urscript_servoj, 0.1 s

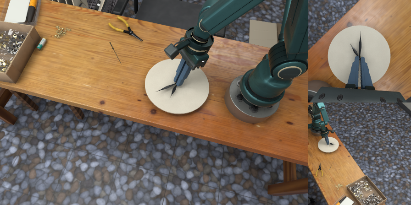R joints -6 13 134 14 26 131, 225 9 760, 13 12 -98, 68 -74 0, 5. Camera 229 371 1293, 8 -45 -89, -97 -25 4
servoj([-0.0996, 0.2214, 2.3313, 0.2522, 0.4538, 2.2788])
rq_move(240)

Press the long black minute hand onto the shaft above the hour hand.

servoj([-0.1199, 0.2263, 2.3247, 0.2078, 0.4648, 2.3391])
rq_move(232)
